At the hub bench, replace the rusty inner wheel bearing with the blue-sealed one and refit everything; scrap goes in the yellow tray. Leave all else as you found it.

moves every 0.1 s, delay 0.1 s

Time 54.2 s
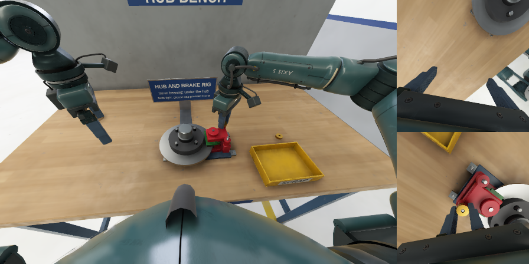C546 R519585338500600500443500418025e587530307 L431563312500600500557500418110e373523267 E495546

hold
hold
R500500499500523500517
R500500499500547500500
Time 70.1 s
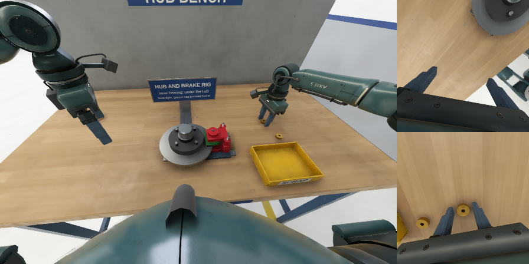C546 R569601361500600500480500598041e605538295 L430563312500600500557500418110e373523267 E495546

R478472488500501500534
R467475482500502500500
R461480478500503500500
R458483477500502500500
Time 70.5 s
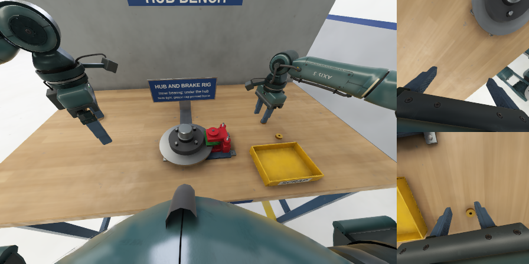C546 R558590355500600500482500598055e605534295 L430563312500600500557500418110e373523267 E495546

R458484477500502501500
R458484476500502501500e489489508
R458485476499502500500
R458485477499503500500
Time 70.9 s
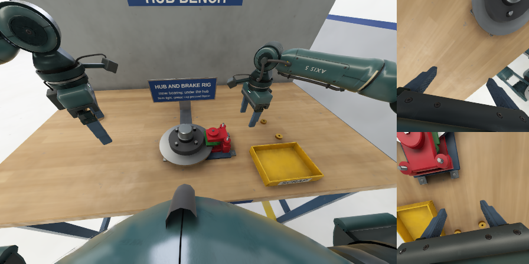C546 R542584345500600501485499599075e601530298 L431563312500600500557500418110e373523267 E495546

R458484477
R458484476500502501500
R459486477500503501500
R464499480
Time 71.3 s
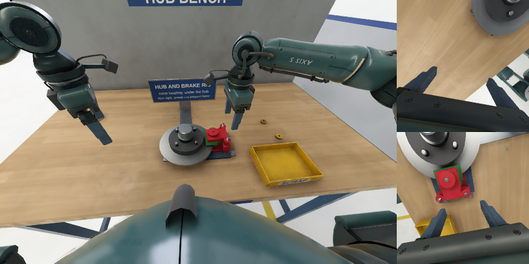C546 R522576334500600501489499599075e592526303 L431564312500600500557500418110e373523267 E495546

R471512484500501500500e479499510
R484518491
R495516497
R499510500
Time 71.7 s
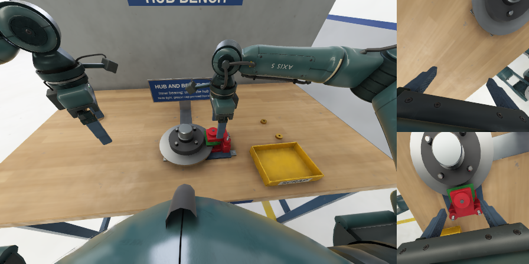C546 R512580328500600501491499600075e584525308 L431563312500600500557500418110e373523267 E495546

hold
hold
hold
R501505500
R501510500500500500489
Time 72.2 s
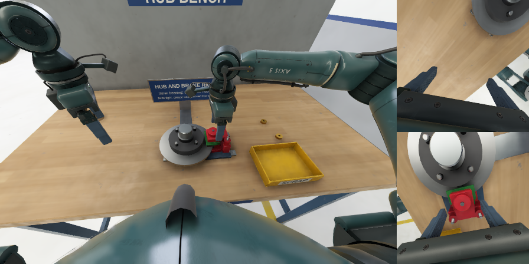C546 R511582328500600500491500600075e584527308 L431563312500600500557500418110e373523267 E495546

R501513500
R500513500
R500512500
R500510500
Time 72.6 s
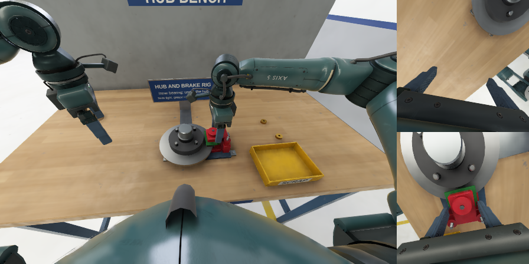C546 R512587328500600500491500600064e584529308 L431563312500600500557500418110e373523267 E495546

R500506500
hold
hold
R500500500500500500476
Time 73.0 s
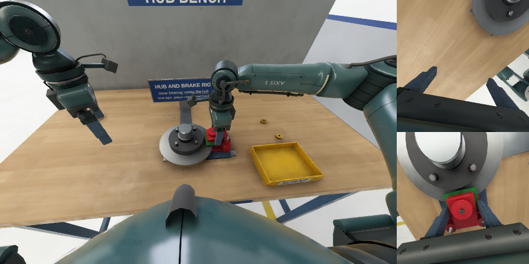C546 R511590328500600500491500600064e584531308 L431563312500600500557500418110e373523267 E495546

hold
hold
hold
hold
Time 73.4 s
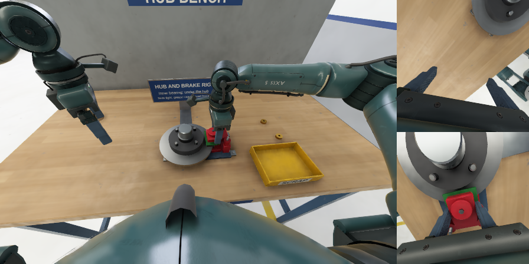C546 R511590328500600500491500600052e584531308 L431563312500600500557500418110e373523267 E495546

hold
R500494500
R500486500
R500475500
R502467500
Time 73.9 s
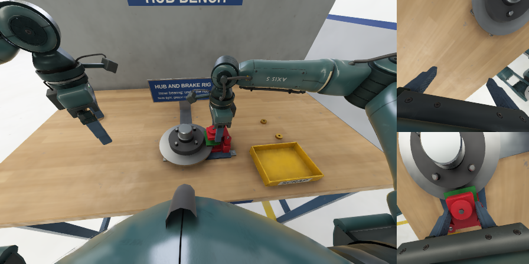C546 R512587328500600500491500600052e584529308 L430563312500600500557500418110e373523267 E495546

R510467503
R521474507
R534491511
R544506513e530505483
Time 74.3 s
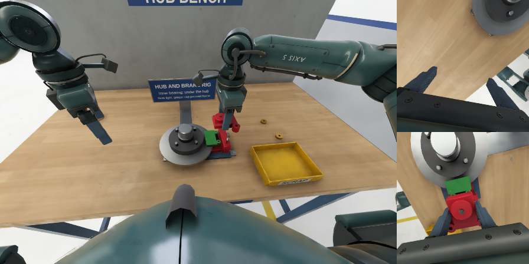C546 R518574330500600501491499600052e588524306 L431563312500600500557500418110e373523267 E495546

R548514514e532507480
R548516515
R544520514
R538525511
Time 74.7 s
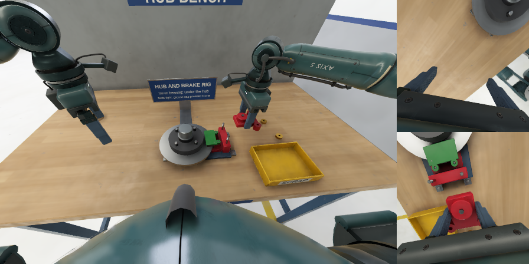C546 R539580336499600500491500600052e601528297 L430563312500600500557500418110e373523267 E495546

R524533507
R511537503
R503535501
R500528500
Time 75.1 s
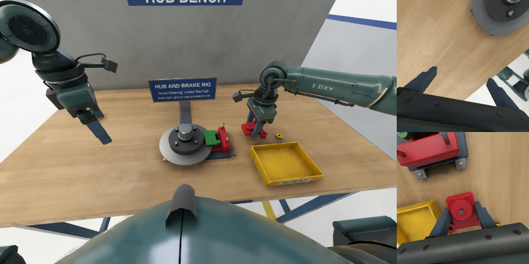C546 R548595339500600500491500600052e607534293 L430563312500600500557500418110e373523267 E495546

R500518500
R500510500
R500504500
R500503500500500499515
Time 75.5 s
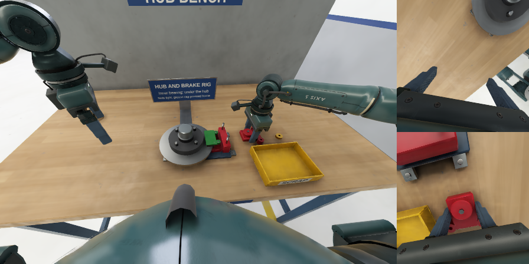C546 R548602339499600500491500600052e607538293 L430563312500600500557500418110e373523267 E495546

hold
hold
hold
hold
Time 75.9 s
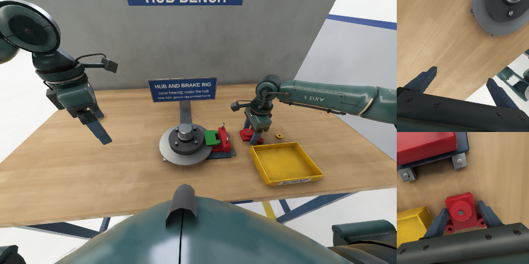C546 R548603339500600500491500600067e607538293 L431563312500600500557500418110e373523267 E495546

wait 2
R500491499
R500479499
R499465500e500483499
R495457499500500500527
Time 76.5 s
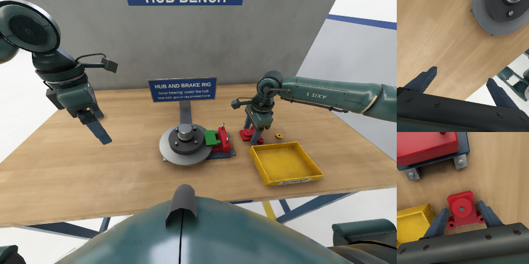C546 R548600339500600500491500600067e607537293 L430563312500600500557500418110e373523267 E495546

R480460495
R465469490
R455480488
R449488487
